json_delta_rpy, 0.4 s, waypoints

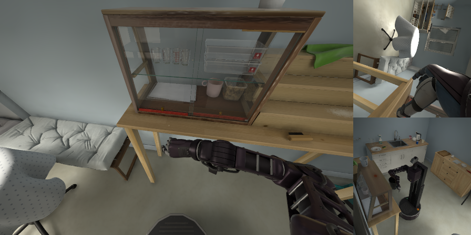R 388 10 1041, 78 26 -57, -31 95 0, 49, tips 12 -3 105, 13 81 105, 5 36 62, -8 34 56, -18 32 50. Base. Head 0 45. Camera 131 -3 1447, 71 0 -71, 0 -100 0

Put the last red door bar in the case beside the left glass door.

{"arm": {"position": {"x": 1.9, "y": -0.2, "z": -0.8}, "rotation": {"roll": 0.0, "pitch": 0.1, "yaw": 0.0}, "thumb": {"thumb_x": -0.1, "thumb_y": 0.1, "thumb_z": 0.0}, "index": {"index_x": 0.1, "index_y": -0.1, "index_z": 0.6}, "middle": {"middle_x": 0.0, "middle_y": -0.1, "middle_z": 0.0}, "ring": {"ring_x": 0.0, "ring_y": 0.0, "ring_z": 0.1}, "little": {"little_x": 0.4, "little_y": -0.1, "little_z": -0.4}}, "base": {"forward": -0.1, "left": 0.1, "turn_left": 0.0}}
